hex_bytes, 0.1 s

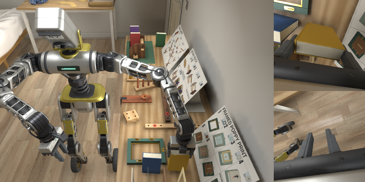R -315 803 523, 24 97 -4, -17 0 -99, 30. L 208 914 596, 0 100 0, 100 0 -5, 94. Base. Camera 1068, 0 65 76, 100 0 0

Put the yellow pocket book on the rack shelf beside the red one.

800800800800800800BA68197FF7637FA80392A43F800800800
